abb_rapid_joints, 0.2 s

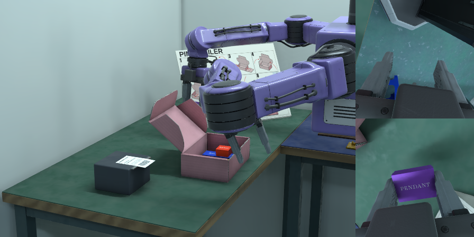R joints 90 45 85 81 -56 -96 -10, 591 -235 132, 4 11 -99, 96 -26 0, 57. L joints 79 63 92 136 -42 -108 32, 271 158 130, -38 -10 -92, -89 -23 39, 64. Torso joints 803. Base. Camera -121 1537 632, 38 -88 -28, -92 -40 -1
T_ROB_R: MoveAbsJ [90.0,45.2,85.4,81.3,-56.3,-95.8,-10.1], vmax, fine, tool0;
T_ROB_R: g_MoveTo 56.7;
T_ROB_L: MoveAbsJ [78.5,63.0,92.1,136.4,-42.1,-108.0,32.1], vmax, fine, tool0;
T_ROB_L: g_MoveTo 64.2;
Set_torso [803.2];
Set_base [0.0,0.0,0.0];

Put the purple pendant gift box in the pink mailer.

T_ROB_R: MoveAbsJ [94.0,50.6,86.9,91.7,-52.3,-101.5,-4.4], vmax, fine, tool0;
T_ROB_R: g_MoveTo 52.9;
T_ROB_L: MoveAbsJ [78.3,62.8,92.0,136.3,-42.4,-107.8,32.1], vmax, fine, tool0;
Set_torso [804.4];
